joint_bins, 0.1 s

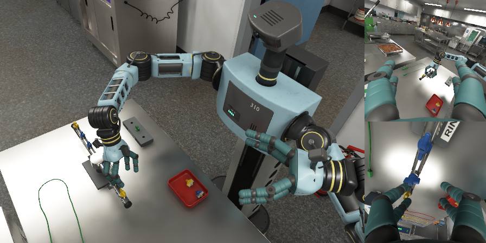R joints 91 37 -88 81 -73 79 18, 540 -105 961, -2 37 -93, -91 -39 -14, 57, tips 18 -36 131, 19 37 131, -19 38 131, -19 -38 131. L joints 34 64 21 123 -68 71 -80, 413 232 1291, 60 -78 -19, -74 -63 24, 112, tips 19 66 131, 19 -66 131, -19 -66 131, -19 66 131. Torso joints 657. Base. Camera 745 394 1738, -47 -53 -70, -79 61 6

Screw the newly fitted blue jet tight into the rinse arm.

128 129 129 126 129 130 122 143 128 128 128 128 128 128 128 128 128 128 128 128 128 128 128 128 128 128 128 255 128 128 128 128 128 128 128 128 128 128 128 128 128 128 128 128
